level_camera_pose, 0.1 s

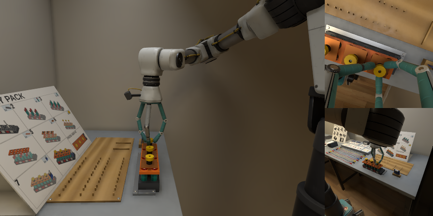R -36 255 618, 0 100 0, 11 0 99, 23, tips 0 -16 198, 15 10 199, -17 10 199. Base. Camera 351, 1 21 98, 100 -5 0
R491564404500600500511500599023t500500500i500500500m500500500 B500500500

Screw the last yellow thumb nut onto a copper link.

R491564405500600500453500588026t500499500i501501500m500501500
